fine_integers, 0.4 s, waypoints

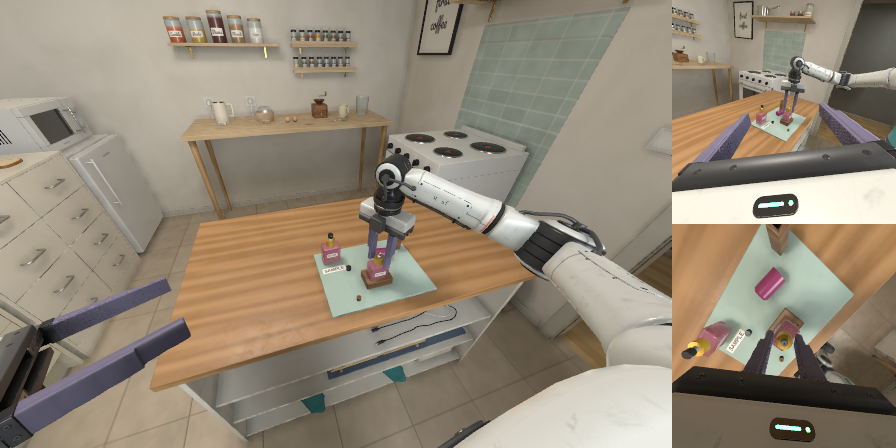R 500 -332 900, 0 0 -100, -93 -37 0, 39. L 402 98 1085, 33 -94 -10, -89 -35 29, 128. Camera 149 -36 1355, 72 -33 -60, -42 -91 0
49978,-33177,89966,25936,-17669,5,3925,40157,9830,108508,16290,-8239,11869,12800

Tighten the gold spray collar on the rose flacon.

49974,-33186,89955,30969,-5296,-36,3925,40159,9829,108503,16291,-8239,11867,12800
